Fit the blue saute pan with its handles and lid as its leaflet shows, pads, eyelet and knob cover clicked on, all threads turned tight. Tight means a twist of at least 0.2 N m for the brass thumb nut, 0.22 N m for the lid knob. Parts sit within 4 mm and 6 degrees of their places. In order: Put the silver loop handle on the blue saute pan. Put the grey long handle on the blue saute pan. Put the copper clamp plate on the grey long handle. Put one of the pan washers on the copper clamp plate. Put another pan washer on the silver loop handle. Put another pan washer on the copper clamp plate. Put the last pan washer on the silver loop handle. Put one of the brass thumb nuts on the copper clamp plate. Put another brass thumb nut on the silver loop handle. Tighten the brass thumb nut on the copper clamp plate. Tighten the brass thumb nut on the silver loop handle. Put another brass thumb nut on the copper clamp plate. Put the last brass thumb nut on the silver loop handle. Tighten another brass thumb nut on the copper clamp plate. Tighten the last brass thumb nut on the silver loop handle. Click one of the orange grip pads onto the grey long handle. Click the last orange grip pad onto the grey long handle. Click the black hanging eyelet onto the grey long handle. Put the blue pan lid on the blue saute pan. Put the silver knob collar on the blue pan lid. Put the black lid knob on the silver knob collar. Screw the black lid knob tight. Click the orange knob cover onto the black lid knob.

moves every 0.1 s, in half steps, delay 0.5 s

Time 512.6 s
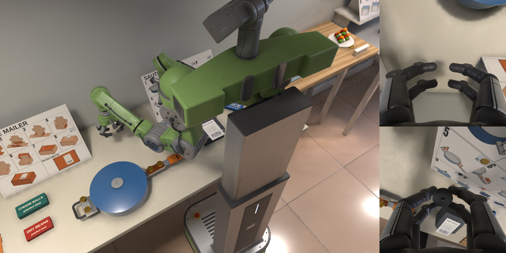C550 R462762507501600500540499592020t519482646i518518646m482518646r482483646e532713480 L395775476498600504415500447021t518519630i518482630m482483630r482518630e459736435

Rt499507498i501489496m501491497r501511496
hold
hold
hold
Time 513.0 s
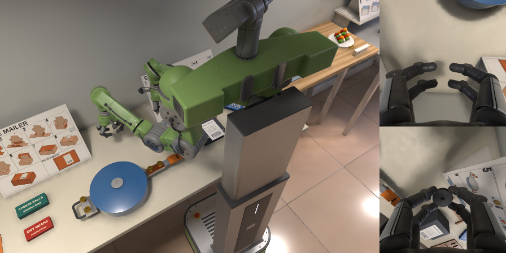C550 R453765502501600500496500600020t519482646i518518646m482518646r482483646e526711479 L395776476498600504415500447021t518519630i518482630m482483630r482518630e459736435

R504500500
R505500502
hold
hold
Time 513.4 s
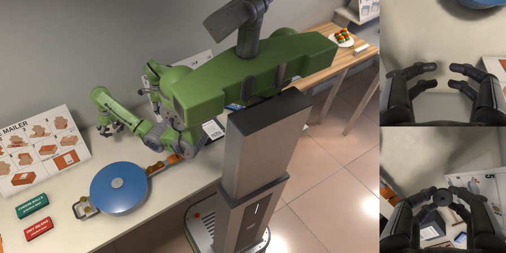C550 R452765502500600500491500600021t518482646i518519646m482518646r482482646e525711479 L395775476498600504415500447021t518519630i518482630m482483630r482518630e459736435

hold
B499502500
B494507500
B488514500
B481522500
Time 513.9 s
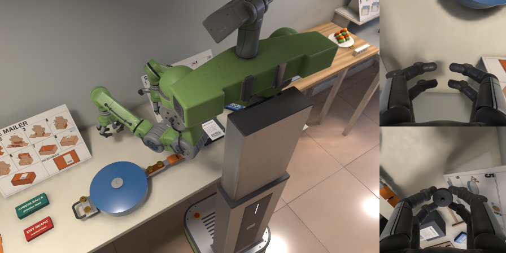C550 R452765502500600500492500600021t518482646i518519646m482518646r482482646e526711479 L395775476498600504415500447021t518519630i518482630m482483630r482518630e459736435

R500496489 B475530500
B469536500
B464542501
B461546501
B458550500
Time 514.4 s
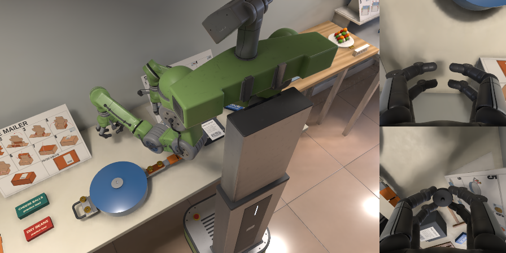C550 R451765500500600499492501600021t518482646i518519646m482518646r482482646e524711476 L394775474498600503415500447021t518519630i518482630m482483630r482518630e458736431

B456552500
B454554500
B454554501
B455553501
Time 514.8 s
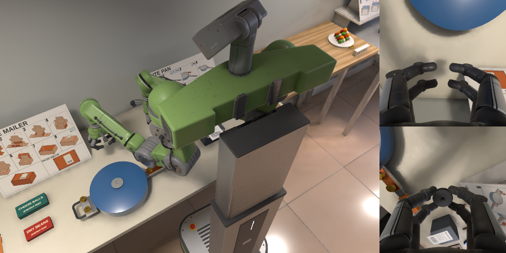C550 R444765481500600500491500600021t518482646i518519646m482518646r482482646e517711458 L387775455498600504415500447021t518519630i518482630m482483630r482518630e451736414

B457550501
B460547500
B464543500
B468538500
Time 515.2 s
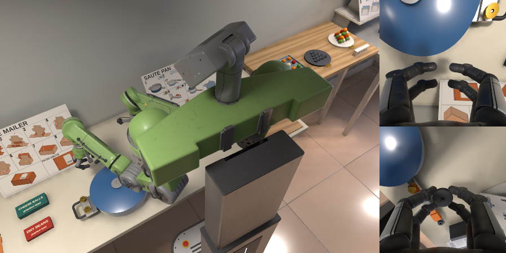C550 R433765455500600500491500600021t518482646i518519646m482518646r482482646e507711432 L376776429498600504415500447021t518519630i518482630m482483630r482518630e440736387

B473531500
B479524500
B486517500
B492509500
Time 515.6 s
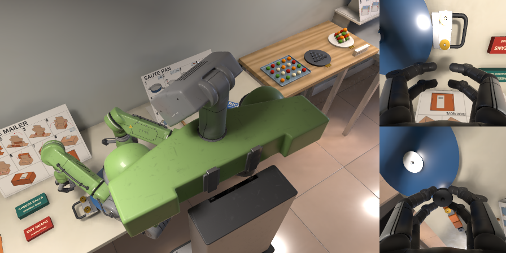C550 R423765428500600500491500600021t518482646i518519646m482518646r482482646e496711406 L365775402498600504415500447021t518519630i518482630m482483630r482518630e430736361

hold
hold
hold
hold
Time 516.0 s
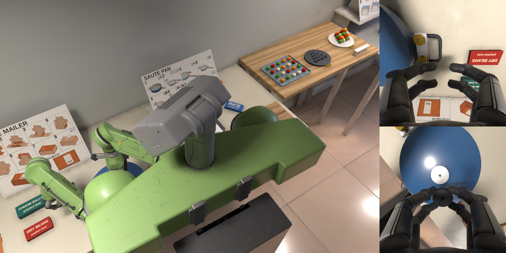C550 R416765411500600500491500600021t518482646i518519646m482518646r482482646e490711389 L359776385498600504415500447021t518519630i518482630m482483630r482518630e423736344

hold
hold
hold
hold
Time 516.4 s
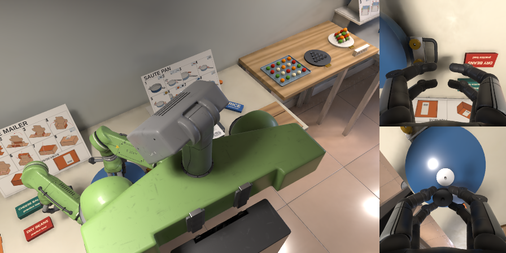C550 R415765409500600500491500600021t518482646i518519646m482518646r482482646e489711386 L358775383498600504415500447021t518519630i518482630m482483630r482518630e422736342

hold
R499514506
R494526508
R495522507
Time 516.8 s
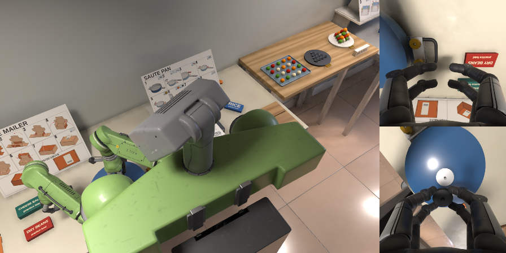C550 R415765409500600500491500600021t518482646i518519646m482518646r482482646e488711386 L358775383498600504415500447021t518519630i518482630m482483630r482518630e422736341

R499508502t500509496i500487496m500489496r500513495
Rt500508497i500489497m500490497r500511496
R504500500
Ri500488496
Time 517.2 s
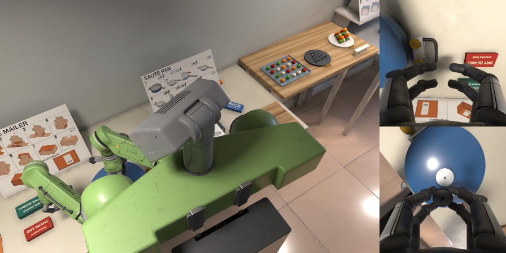C550 R415766409500600500491500600021t518482646i518519646m482518646r482482646e488711386 L358775383498600504415500447021t518519630i518482630m482483630r482518630e422736341

L503498499
hold
hold
R492500499
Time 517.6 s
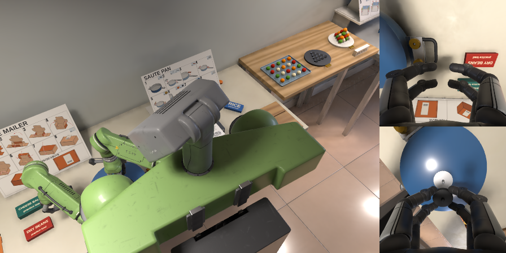C550 R414770410500600500491500600021t519482646i518519647m482518646r482483646e487713387 L358776383498600504415500447021t518519630i518482630m482483630r482518630e422736341

R481502498
R475504498
R477504497
R488506497
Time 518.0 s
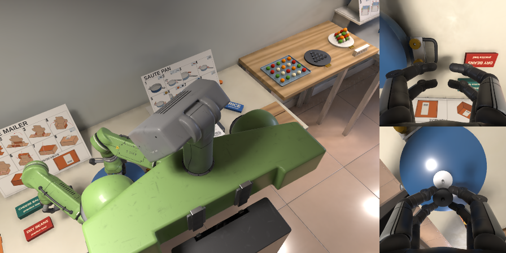C550 R414770410500600500491500600021t519482646i518519647m482518646r482483646e487713387 L358775383498600504415500447021t518519630i518482630m482483630r482518630e422736341

R499510497501502503500
R504510500
R504512500
R503512499
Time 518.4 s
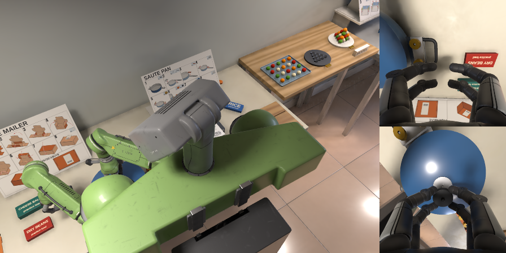C550 R409771410501600500491500600021t519482646i518519647m482518646r482483646e484712387 L358775383498600504415500447021t518519630i518482630m482483630r482518630e422736341

R503514499
R503510499
R503504499
hold
